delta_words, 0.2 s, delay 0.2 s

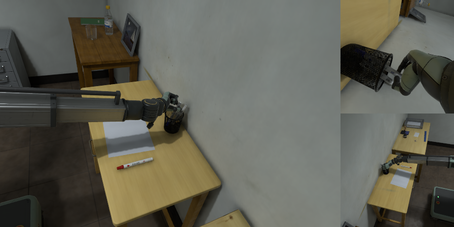R 130 604 793, 89 35 29, -30 0 95, 3, tips 18 33 106, 18 57 108, 6 45 63, -10 43 56. Camera 731, 9 64 77, 99 -13 0

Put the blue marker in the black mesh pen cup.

R right 2 down 2 tipaway 0 open 1t500499500i500501500m500500500r500500500
